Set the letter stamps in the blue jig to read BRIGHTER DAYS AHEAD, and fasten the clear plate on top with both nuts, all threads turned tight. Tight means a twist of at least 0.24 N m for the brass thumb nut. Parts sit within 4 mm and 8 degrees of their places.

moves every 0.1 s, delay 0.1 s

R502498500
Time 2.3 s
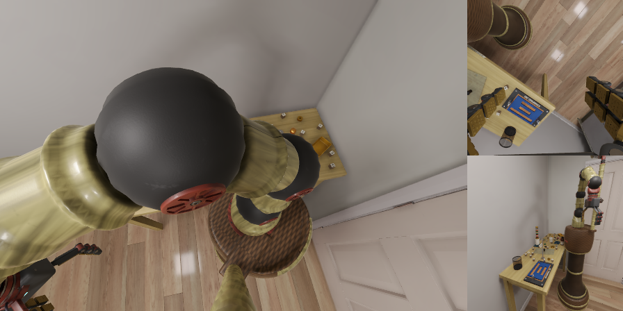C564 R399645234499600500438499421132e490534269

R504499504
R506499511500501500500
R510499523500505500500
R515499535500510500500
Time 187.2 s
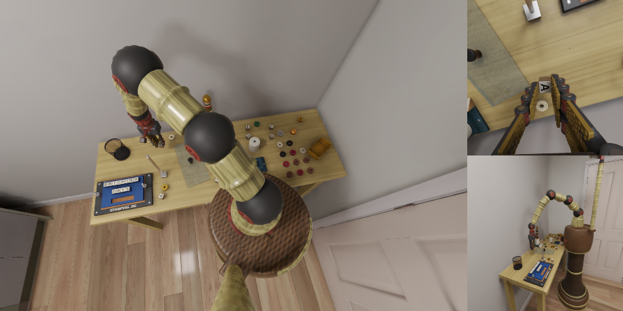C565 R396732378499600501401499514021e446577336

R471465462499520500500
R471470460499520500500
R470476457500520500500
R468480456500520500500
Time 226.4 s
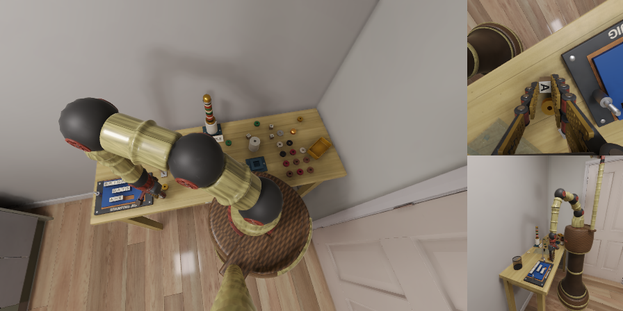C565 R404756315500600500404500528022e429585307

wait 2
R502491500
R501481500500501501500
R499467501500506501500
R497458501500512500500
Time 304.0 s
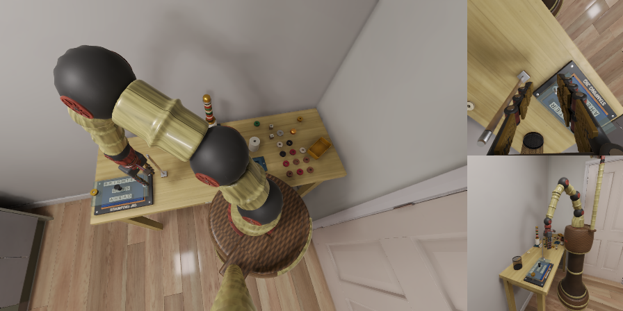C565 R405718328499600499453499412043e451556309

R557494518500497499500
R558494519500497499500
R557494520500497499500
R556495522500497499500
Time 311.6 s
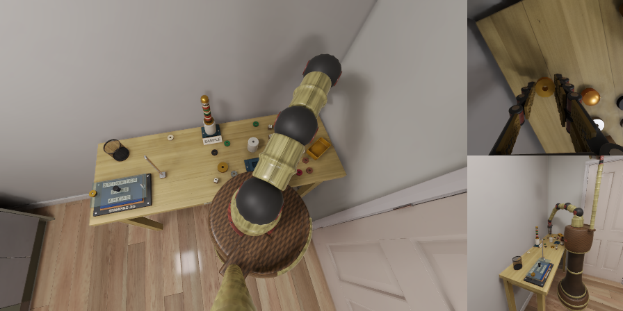C565 R603749438500600499487499401033e566607371

R461469474
R454477470
R454479470500499501500
R454481469500498501500
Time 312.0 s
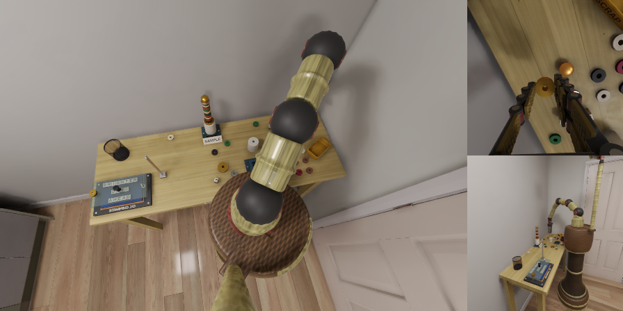C565 R586739428500600500487500401033e558588367

R455481469499497501500
R454482469499496501500
R454482470499496500500
R453483469499497500500
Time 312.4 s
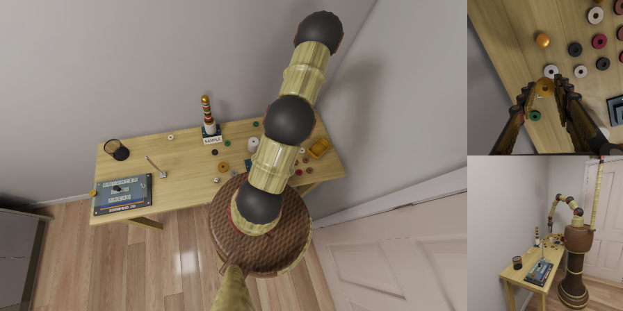C565 R567732416500600500492500400033e547574362

R453483469499497501500
R453484469500496501500
R453485469500496501500
R453486469499496501500
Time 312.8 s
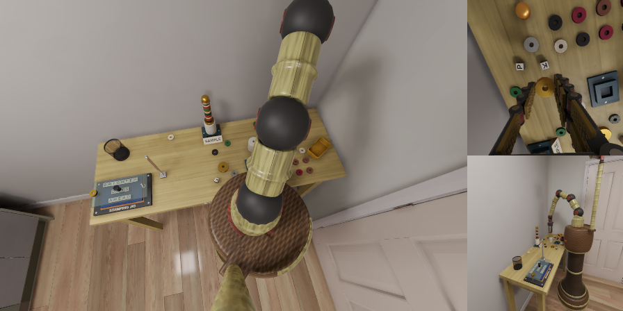C565 R550726405501600500496500400033e539566358

R453486469499496501500
R453487470499496501500
R453487469500497501500
R453488469500497501500
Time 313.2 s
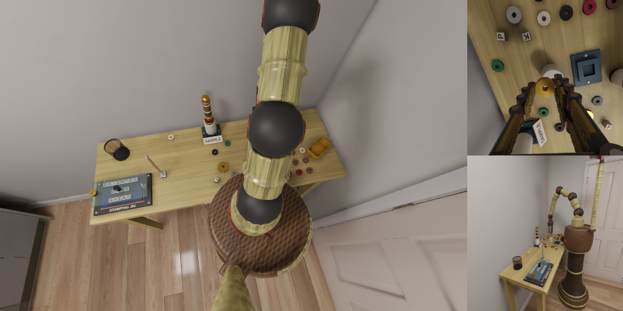C565 R531722393500600499501499400033e527558352

R452489469500496501500
R452490470499496501500
R452490469499496501500
R452490470500496501500
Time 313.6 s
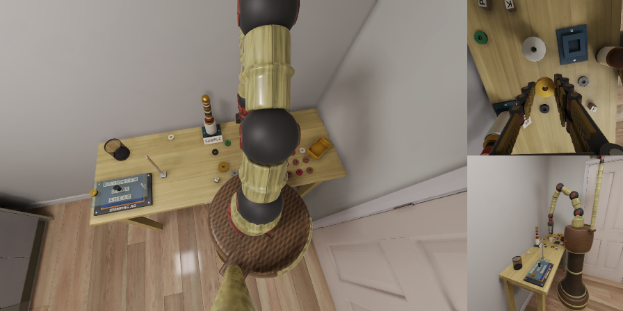C565 R509717380500600499507499400033e512551343

R452491470500497501500
R452492469499497501500
R452492469499496501500
R451493470500496501500
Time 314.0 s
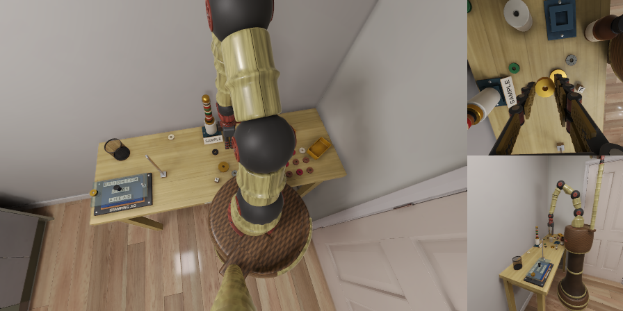C565 R489714368501600500512499401033e500547335

R451493469500496501500
R451493469499496501500
R451493469499497501500
R451493470499497501500
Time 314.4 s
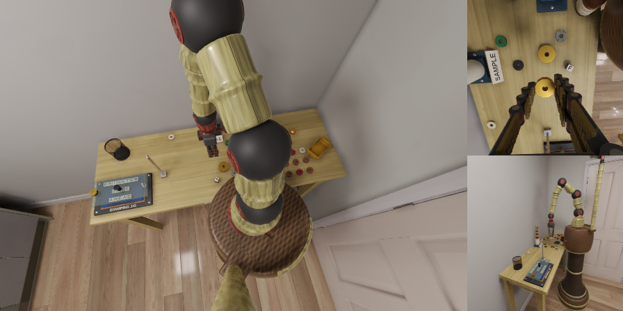C565 R469712356501600500517500401033e488545326

R451494470500496501500
R450494471499496501500
R450495472499496501500
R449496473499497501500
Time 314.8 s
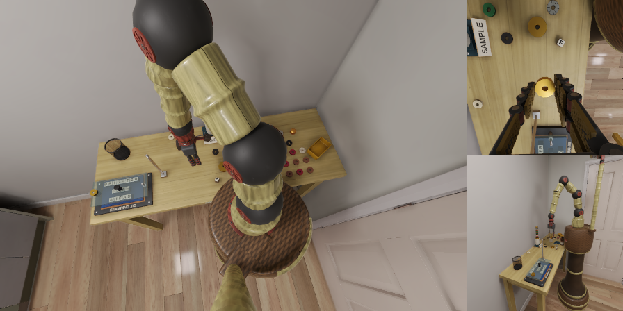C565 R449710344501600500522500403033e477544318

R448497475499497501500
R447499477499496501500
R447500479499496501500
R446502481500496502500
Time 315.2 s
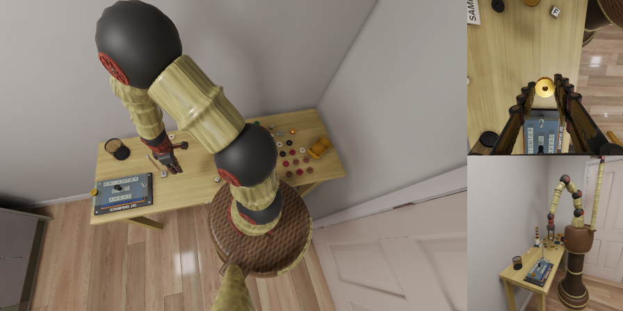C565 R428710334501600500528499404033e466547311

R446504484500497502500
R445506486499497501500
R445508488499497501500
R444510491
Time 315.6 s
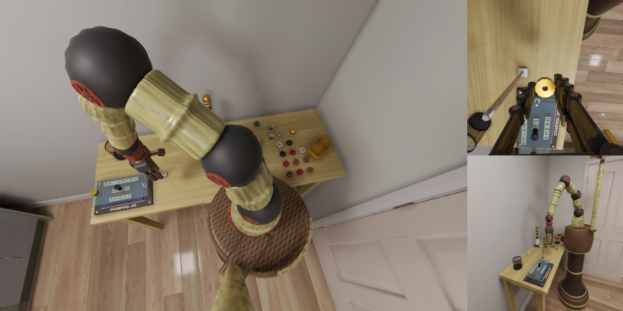C565 R408712328501600499531499405033e457551308

R445512493500499501500
R446515496
R451520498
R464525500
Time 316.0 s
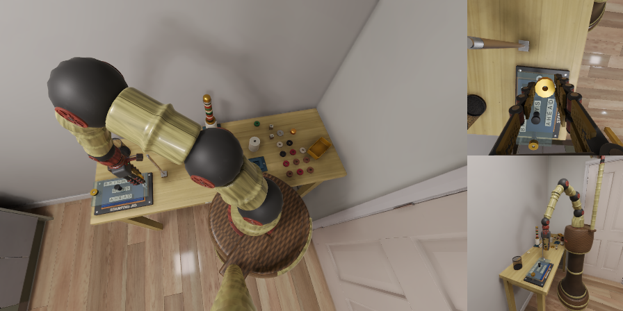C565 R384720325502600499533499406033e441565306

R479528501
R492524501
R499515501
R501506501
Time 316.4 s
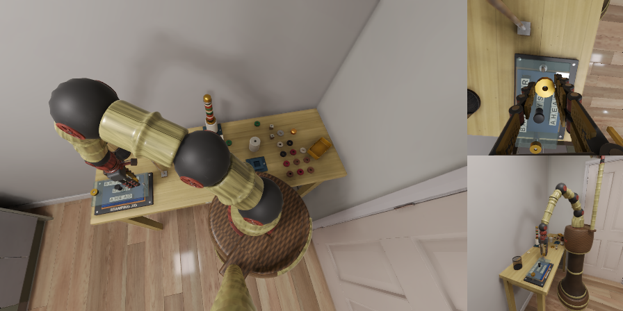C565 R378730325501600499533499406033e435573307

R502501500
hold
hold
hold
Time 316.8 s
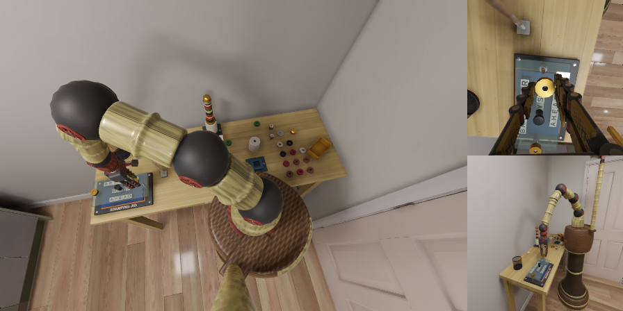C565 R378730325500600499533499406033e434574307

hold
R502498501
R503498502
hold
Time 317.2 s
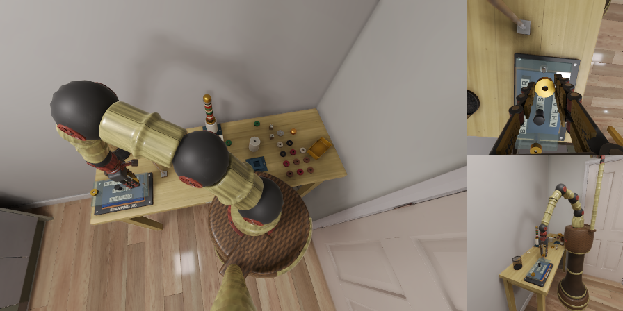C565 R378731326500600499533499406033e434574307

hold
hold
R504502501
R507508502e492507506
R510515504
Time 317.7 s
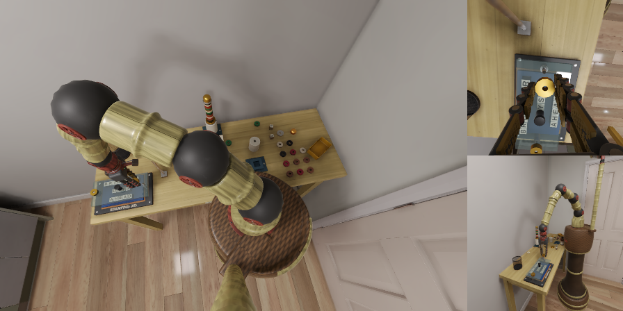C565 R379731326501600499533499406033e434575308

R511519504
R508516503
R505511501
R503507500
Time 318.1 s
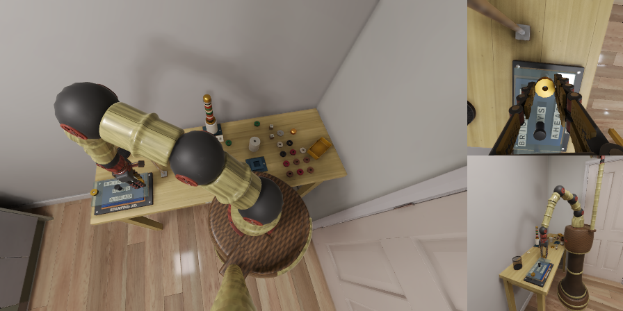C565 R382739327500600499533499405033e431579310

R503505500
R501501500
hold
hold
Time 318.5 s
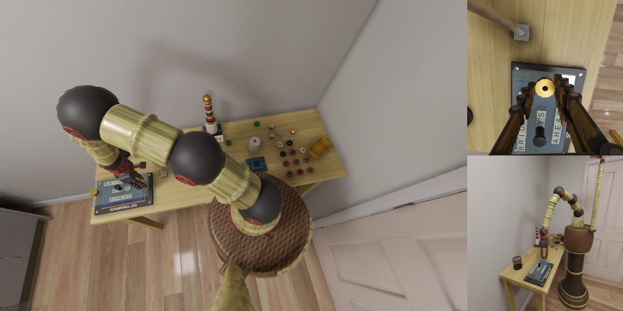C565 R382741327500600499533499406033e431580310

hold
R502502500
R502505500500503500500
R502504500500522500500
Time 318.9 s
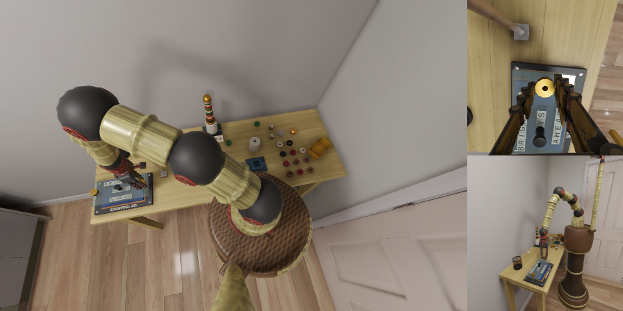C565 R382742327501600499531499405033e430582311

R502500500500543501500
R502500500501554501500
R502500500501556500500
R502500501501557500500
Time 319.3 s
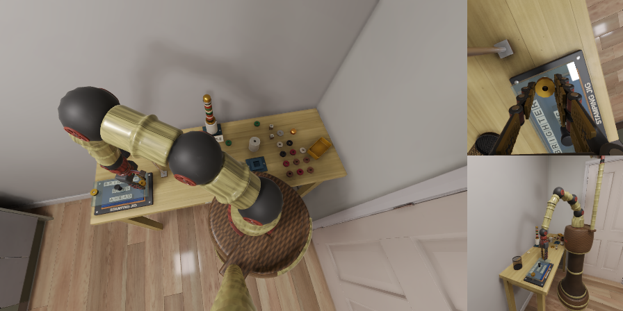C565 R381743327500600499465499406033e430582311

R502500501501557500500
R502500501501557499500
R502500501501556499500
R502500501501556499500
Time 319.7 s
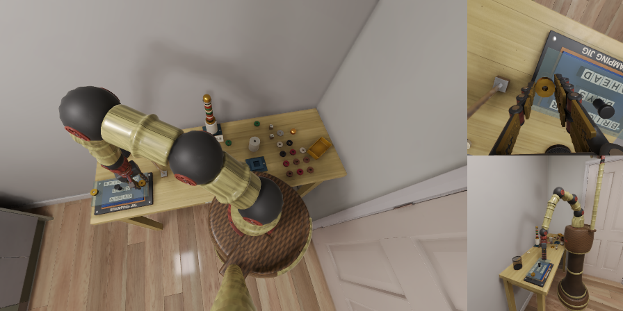C565 R381743328499600499413498451033e430582311

R502500501501557499500
R502500501501557499500
R502500501501557498500
R502500501501556498500
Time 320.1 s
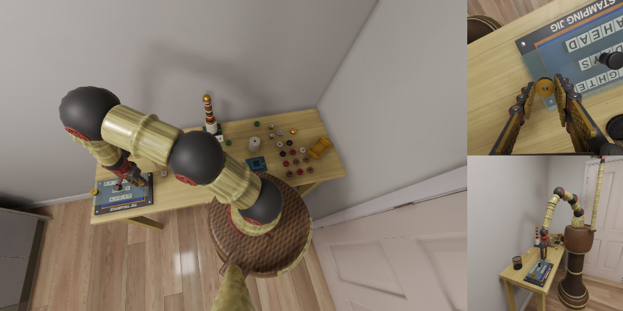C564 R381743328498600500407498538033e430582311

R502500501501556498500
R502500501500557499500
R502500501500557499510
R502500501500557499506
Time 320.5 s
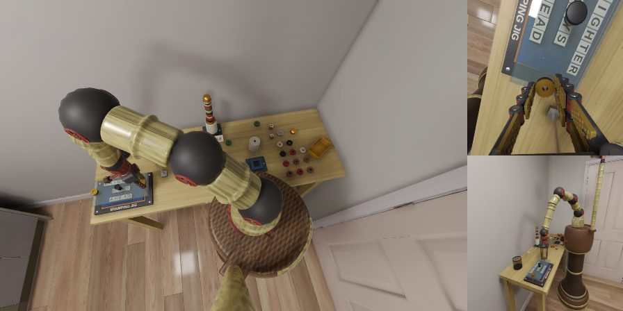C564 R381743328499600501462499593033e430582311

R503500501500553499500
R503500501500534500500
R502499500500514500500
hold
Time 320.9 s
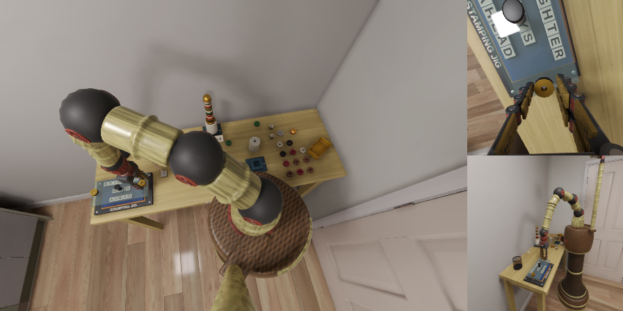C565 R382743327500600500512500599040e431582310

hold
hold
hold
hold
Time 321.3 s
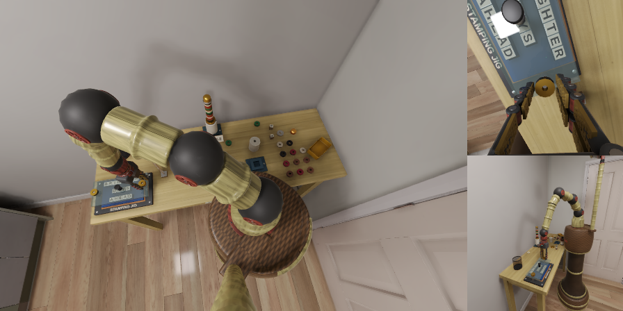C565 R382743327500600501512499599040e430582310

R501497501500495500500
R500497500500489500500
R500497500500475500500
R501498500500462500500
